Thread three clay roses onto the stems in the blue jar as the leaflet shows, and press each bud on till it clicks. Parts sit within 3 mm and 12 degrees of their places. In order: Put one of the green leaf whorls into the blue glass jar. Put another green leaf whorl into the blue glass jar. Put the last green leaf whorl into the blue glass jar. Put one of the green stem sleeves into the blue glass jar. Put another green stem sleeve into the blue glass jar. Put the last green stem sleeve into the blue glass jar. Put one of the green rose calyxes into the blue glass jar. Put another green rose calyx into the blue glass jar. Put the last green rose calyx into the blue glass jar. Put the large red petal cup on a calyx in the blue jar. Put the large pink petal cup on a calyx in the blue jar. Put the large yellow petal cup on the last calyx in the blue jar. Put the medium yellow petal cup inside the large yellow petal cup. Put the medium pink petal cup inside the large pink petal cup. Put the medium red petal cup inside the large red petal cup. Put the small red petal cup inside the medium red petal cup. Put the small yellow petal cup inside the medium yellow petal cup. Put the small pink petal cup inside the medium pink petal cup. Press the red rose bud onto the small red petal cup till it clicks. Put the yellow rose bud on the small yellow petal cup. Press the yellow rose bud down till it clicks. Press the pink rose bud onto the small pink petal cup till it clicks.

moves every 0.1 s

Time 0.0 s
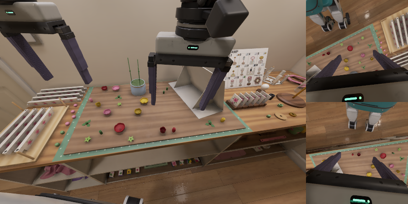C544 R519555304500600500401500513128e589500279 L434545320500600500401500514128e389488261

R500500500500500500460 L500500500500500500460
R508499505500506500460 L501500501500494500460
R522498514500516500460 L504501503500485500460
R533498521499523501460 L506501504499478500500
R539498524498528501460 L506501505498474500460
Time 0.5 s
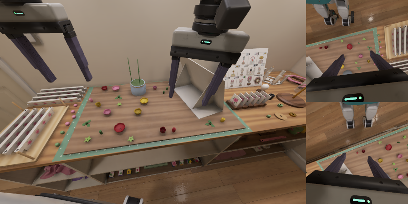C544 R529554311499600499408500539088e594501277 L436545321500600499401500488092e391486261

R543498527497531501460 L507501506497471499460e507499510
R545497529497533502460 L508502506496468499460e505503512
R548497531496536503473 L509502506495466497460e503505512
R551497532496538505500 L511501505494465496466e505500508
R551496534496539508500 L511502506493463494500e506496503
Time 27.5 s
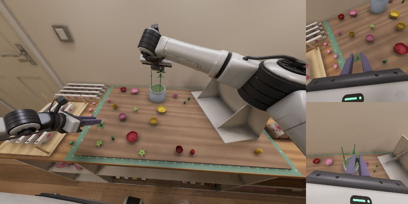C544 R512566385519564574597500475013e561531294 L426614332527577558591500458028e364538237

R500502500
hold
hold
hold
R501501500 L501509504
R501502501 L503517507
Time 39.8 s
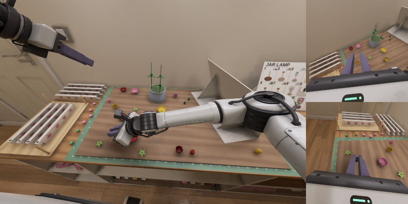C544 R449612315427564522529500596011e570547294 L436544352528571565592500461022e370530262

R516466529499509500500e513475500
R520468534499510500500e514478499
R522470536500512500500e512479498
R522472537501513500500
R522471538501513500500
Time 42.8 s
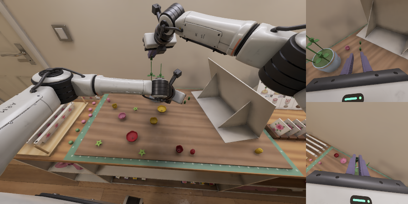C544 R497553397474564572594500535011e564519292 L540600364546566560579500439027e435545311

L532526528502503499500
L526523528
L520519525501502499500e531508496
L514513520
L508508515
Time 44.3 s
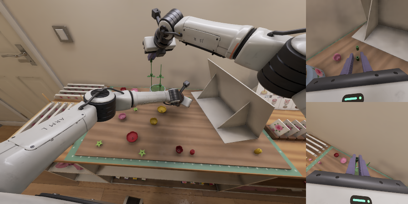C544 R496556397473564572594500535011e564520292 L557622381549564559577500436027e461558306

hold
L500501500
hold
hold
R500507500 L500500499
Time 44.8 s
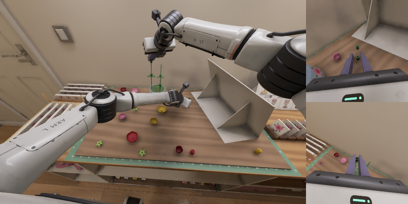C544 R496557397473564572594500535011e564520293 L557623381549564559577500436027e461559306

R500514500 L500500498500500500480
R500518500
R500519500
R500520500
R500521500
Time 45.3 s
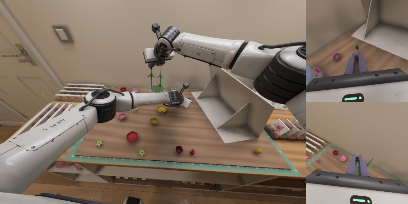C544 R496567397474564572594500535011e565525293 L557623380549564559577500436012e461559306

R500518500
R500515500
R500511500 L500500500500500500496
R500505500500500500510
R500502500
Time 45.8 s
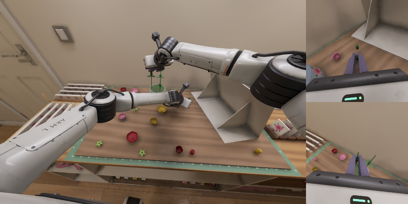C544 R496573397473564572594500535011e566528294 L557624380549564559577500436012e461559306

hold
hold
hold
hold
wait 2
R502494493
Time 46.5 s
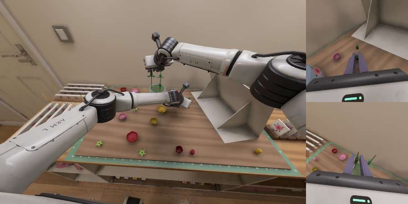C544 R496573396473564572594500535021e566528294 L557624380549564559577500436012e461559306

R505487486
R508480479500501500500
R510477473499501500500
R513473467499502500500e527474488
R517472463498503500500
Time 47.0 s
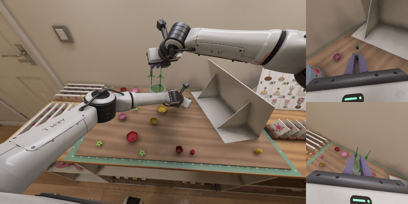C544 R502560382475564573595500532021e578518290 L557623380549564559577500436012e461558306

R522476461498503499500
R526480460498504499500
R529484460497504500500
R531488460497504500500
R533491461497504499500
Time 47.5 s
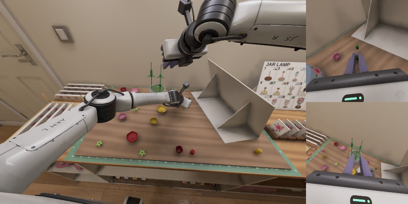C544 R518551360481567572597500525021e597509279 L557623380549564559577500436012e461559306

R533492461497504499500e530490474
R534493461497504499500e530491472
R535494461498505499500e530495471
R535495461498505500500e529499469
R535495461497504500500e528501467
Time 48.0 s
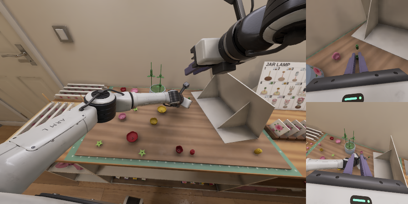C544 R538547338487569572599501517021e614506263 L557623380549564559577500436012e461558306

R535494462497503499500
R533494463498503499500
R529495466498503499500
R525496472498502500500
R519498480498501500500
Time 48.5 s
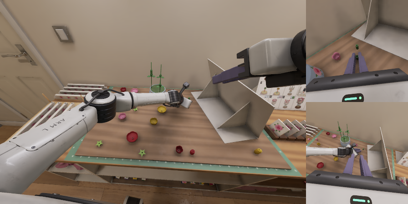C544 R554544321491570571599501513021e628510245 L557624380549564559577500436012e461559306

R512498487
R506499493
hold
hold
hold
R501506506500500500506 L500492500
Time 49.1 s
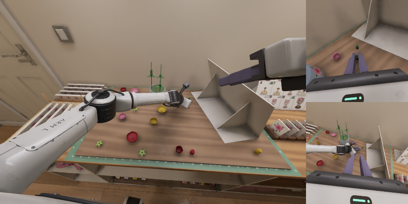C544 R556544318491571570599500513021e630512241 L557624380549564559577500436012e461559306

R502512513 L499483500
R502519520500502500500 L497475502500499501500
R503524525500503500500e495503514 L494469504500498500500
R503529530499504500500e494503518 L488463508499496500500
R504532534499506500500e491506524 L480461513500495500500
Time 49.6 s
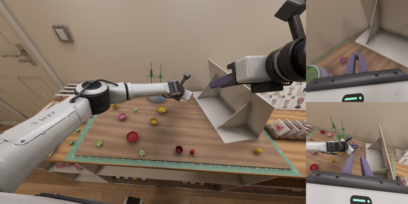C544 R558555330494572570600500508027e628514248 L554608382547564561579500439012e456551309

R505534536499507500500e489507526 L476462515500494500500
R505534536499508500500 L474463516500493500500
R505534535499508500500 L473463517500493500500
R505534536499508500500 L472465518500493500500
R505534536499509500500 L472465518500493500500e487478501
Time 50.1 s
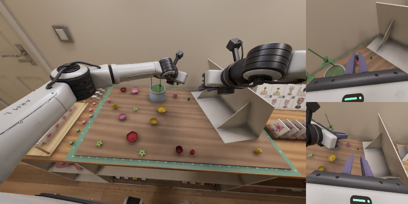C544 R560574350504574567600500494027e620519264 L539587391539564566586500449012e446539311

R504534536499509501500 L472465517500493500500
R505534535500509501500 L472465518500492501500
R505534535500509500500e477514525 L472465518499493500500
R505534536499508500500e474514525 L472465518500494500500
R504533536499508500500 L472467517500494500500
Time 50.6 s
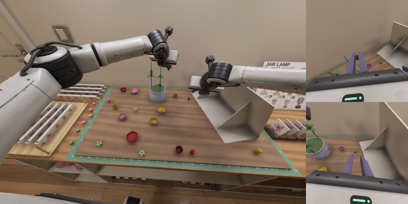C544 R562594370515576564597500477027e607527278 L523568401530564570592500461012e441529311

R505533534499507500500 L475472516500495500500
R505534532500506500500 L479479513500497500500
R505531527500505500500 L487493508
R504526521500503500500 L494505504501499500500
R503519515501502500500 L498508502
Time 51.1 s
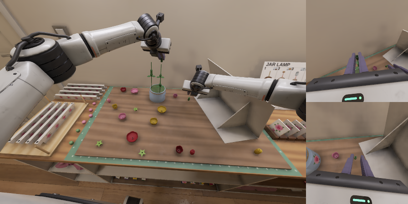C544 R565611386522577560594499467027e593539287 L514560407526564572594500466012e439526310

R502514509 L500505500
R501507504 L500502500
hold
hold
hold
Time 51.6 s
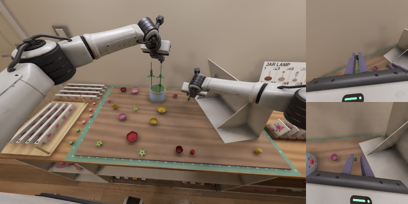C544 R565615388522576560594500466027e591541288 L513561407526564572594500466012e438527310

R501507504 L500502499
R501514507 L500504499
R500517506 L500505500
R501514504 L500504500
R501511502 L500503500
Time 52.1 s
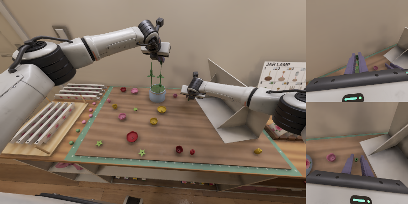C544 R566622391522577560594500466027e588546289 L513563407526564572594500466012e438527310

R500508501 L500504500
hold
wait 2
R500500500
R500500500500500500480 L500501500
L500507500
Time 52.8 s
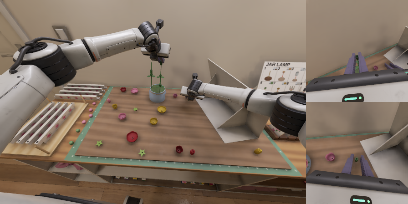C544 R566624391522576560594500466027e587547289 L513564407526564572594500466012e438528310

L500513500
L500517500
L500519500
L500520500
R500500500500500500495 L500520500
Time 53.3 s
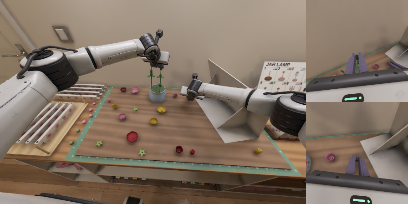C544 R566624391522576560594500466012e587547289 L513574407526564572594500466012e437532311

L500518499
L500515500
L500510500
L500506500499500500510
L500503500499500500509
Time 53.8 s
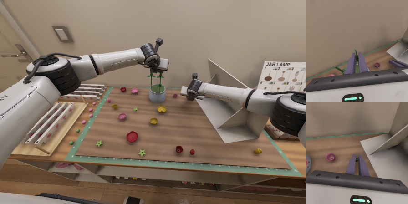C544 R566624391522576560594500466012e587547289 L513581407526564572594500466012e437536311

hold
hold
hold
hold
L498494494
L496488487500500500531
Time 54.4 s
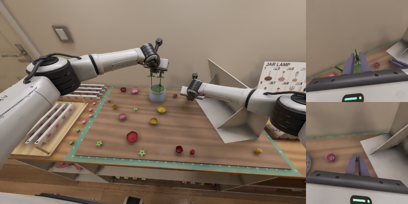C544 R566624391522576560594500466012e587547289 L513580405526564572594499466021e436535311

L496482479
L500480473e484485497
L510478468e494482498
R500499500 L520478464500500501500
R500492500 L525480461
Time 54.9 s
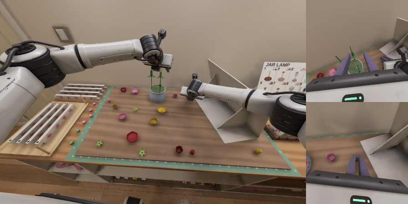C544 R566624391522576560594500466012e587547289 L517569390526564572594500466052e431528310

R500483500 L523482460
R500473500500498500500 L510483459499501500500
R498465500500496500500 L495487457499502500500
R492459499499493501500e510475497 L478491461500504500500e487497497
R484457499499491500500 L466496467500506500500e453495488
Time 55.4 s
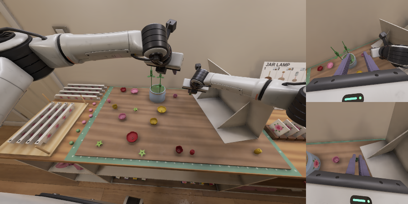C544 R564608391518577562596500472012e592538288 L519561367527564572593501464052e426523308

R476459498500490500500 L458501472499507499500
R468461497500489500500 L456505476499507500500
R464465498500488500500 L457513481499508501500
R462468498500487500500 L458521487499508501500
R460469497500487500500 L464531496499508500500
